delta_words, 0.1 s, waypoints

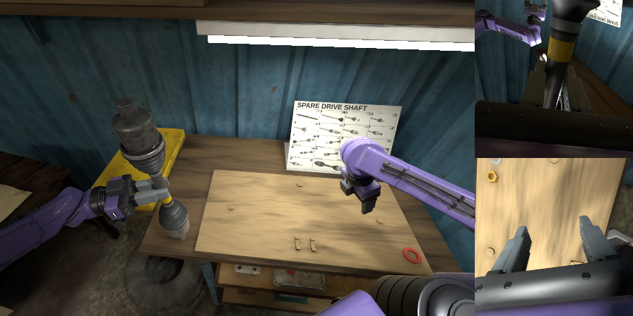R 359 531 360, 36 93 6, 25 -3 -97, 68. L -184 425 319, 97 -1 25, -25 0 97, 25. Base. Head -23 45. Camera 715, 0 71 71, 100 0 0

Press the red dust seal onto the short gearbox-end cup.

R right 115 down 42 near 65 tipaway 2 cw 22 tipright 7 L up 1 near 1 tipaway 0 close 10 B500500500 E505500
